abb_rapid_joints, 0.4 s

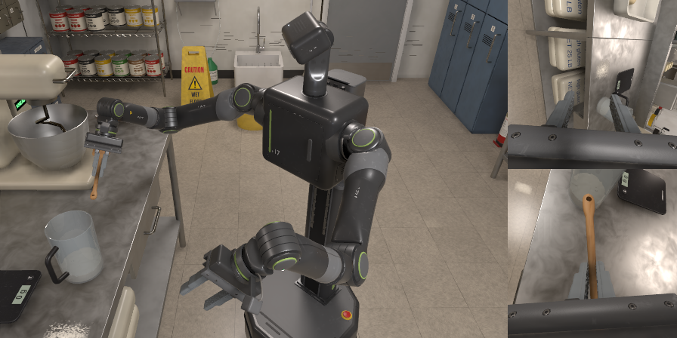R joints 31 60 97 -109 87 -46, 594 -422 163, 54 26 -81, 79 -50 36, 10. L joints 62 33 74 -119 97 64, 714 241 263, 47 -54 -70, 47 -51 72, 50. Torso joints 710. Camera 1003 675 915, -59 -58 -57, -70 71 0
T_ROB_R: MoveAbsJ [31.4,59.6,97.1,-108.6,87.2,-45.7], vmax, fine, tool0;
T_ROB_R: g_MoveTo 10.4;
T_ROB_L: MoveAbsJ [62.0,32.6,74.1,-118.7,97.2,63.9], vmax, fine, tool0;
T_ROB_L: g_MoveTo 50.2;
Set_torso [710.3];

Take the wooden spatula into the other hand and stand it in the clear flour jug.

T_ROB_R: MoveAbsJ [44.4,49.3,92.9,-109.0,92.0,-56.7], vmax, fine, tool0;
T_ROB_R: g_MoveTo 0.0;
T_ROB_L: MoveAbsJ [67.5,20.3,68.7,-125.6,94.6,76.5], vmax, fine, tool0;
